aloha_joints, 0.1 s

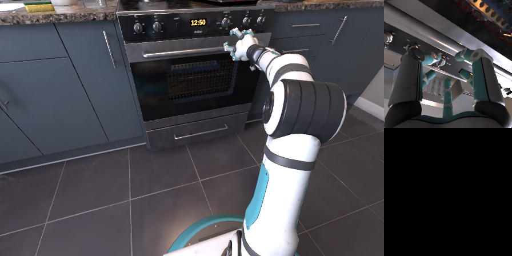R joints 30 20 83 -69 -33 2, 798 -271 796, 100 2 0, -2 90 44, 58, tips 0 -36 146, 35 -11 146, 22 30 146, -22 30 146, -35 -11 146. Torso joints 63. Base. Head -16 41. Camera 22 162 1018, 72 -21 -66, -28 -96 0
[0.517, 0.347, 1.448, -1.209, -0.581, 0.029, 0.36, 0.000, -0.036, 0.146, 0.035, -0.011, 0.146, 0.022, 0.030, 0.146, -0.022, 0.030, 0.146, -0.035, -0.011, 0.146, 0.063, 0.000, 0.000, 0.000, -0.279, 0.722]

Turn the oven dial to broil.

[0.520, 0.344, 1.410, -1.269, -0.563, -0.347, 0.30, 0.000, -0.035, 0.146, 0.034, -0.011, 0.146, 0.021, 0.029, 0.146, -0.021, 0.029, 0.146, -0.034, -0.011, 0.146, 0.063, 0.000, 0.000, 0.000, -0.278, 0.722]
